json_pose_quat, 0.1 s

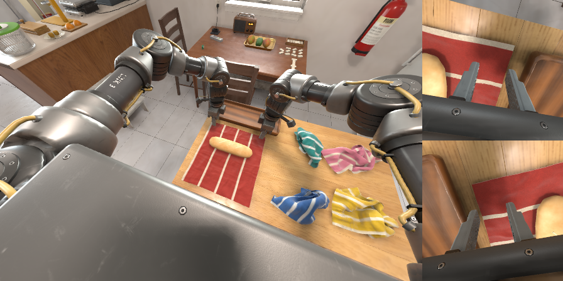R 596 -62 914, 0 0 -100, -100 0 0, 40. L 597 191 900, 0 0 -100, 100 0 0, 40. Base. Camera 115 26 1495, 50 20 -84, 37 -93 0
{"right": {"position": [0.596, -0.062, 0.914], "rotation": [0.001, -0.708, 0.706, 0.001], "gripper": 0.040}, "left": {"position": [0.597, 0.191, 0.900], "rotation": [0.001, -0.706, -0.708, 0.002], "gripper": 0.040}, "base": [0.000, 0.000, 0.000]}

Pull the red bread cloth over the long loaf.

{"right": {"position": [0.598, -0.059, 0.893], "rotation": [0.002, -0.708, 0.706, 0.000]}, "left": {"position": [0.598, 0.192, 0.886]}}
